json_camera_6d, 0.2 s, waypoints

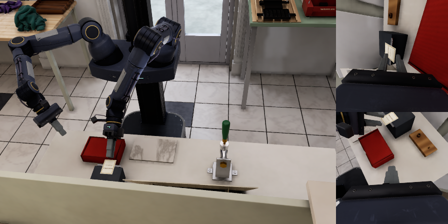R -457 89 1313, 56 78 26, -57 60 -56, 0. L -241 178 1258, -7 97 -24, 13 25 96, 22. Base. Camera 1835, -7 -72 -69
{"right": {"position": [-0.457, 0.089, 1.313], "rotation": [0.600, -0.166, -0.782, -0.570, 0.597, -0.564], "gripper": 0.000}, "left": {"position": [-0.241, 0.178, 1.258], "rotation": [-0.989, -0.034, 0.142, 0.129, 0.247, 0.961], "gripper": 0.022}, "base": [0.000, 0.000, 0.000]}

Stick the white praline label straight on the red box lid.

{"right": {"position": [-0.457, 0.089, 1.313], "rotation": [0.601, -0.166, -0.782, -0.570, 0.597, -0.565], "gripper": 0.000}, "left": {"position": [-0.242, 0.191, 1.256], "rotation": [-0.989, -0.035, 0.142, 0.129, 0.247, 0.961], "gripper": 0.022}, "base": [0.000, 0.000, 0.000]}
